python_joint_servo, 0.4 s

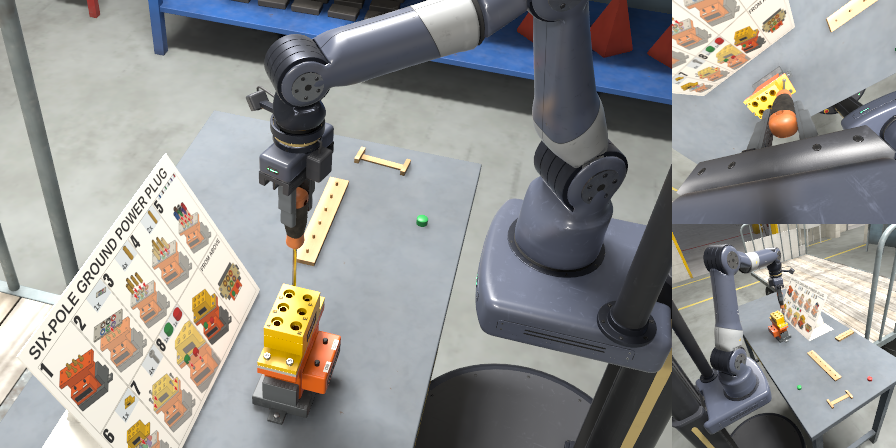R joints -36 27 72 0 81 51, 440 273 1125, 0 0 -100, -27 -96 0, 31. Torso joints 541. Base. Camera 187 1100 1893, 17 -72 -68, -96 -27 4
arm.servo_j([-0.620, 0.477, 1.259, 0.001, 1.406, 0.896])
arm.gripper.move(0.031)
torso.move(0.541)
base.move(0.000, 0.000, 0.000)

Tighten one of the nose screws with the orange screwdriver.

arm.servo_j([-0.618, 0.470, 1.268, -0.002, 1.405, -0.068])
arm.gripper.move(0.021)
